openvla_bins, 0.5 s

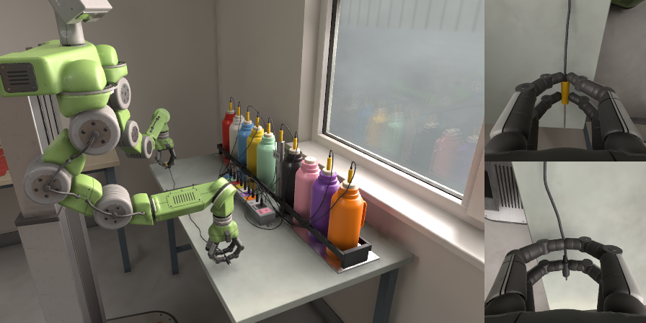R -58 320 1187, 2 89 45, 93 -19 32, 0, tips 18 -6 129, 18 4 130, -18 10 128, -18 -10 128. L -391 17 1851, 4 93 37, -90 20 -39, 2, tips 19 9 146, 18 -9 146, -18 -12 146, -18 13 146. Base. Camera 791, -1 -92 -39

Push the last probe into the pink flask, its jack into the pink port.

158 93 151 190 160 132 0 128 128 128 128 128 128 128 128 128 128 128 128 194 117 75 90 128 91 0 128 128 128 128 128 128 128 128 128 128 128 128 128 128 128
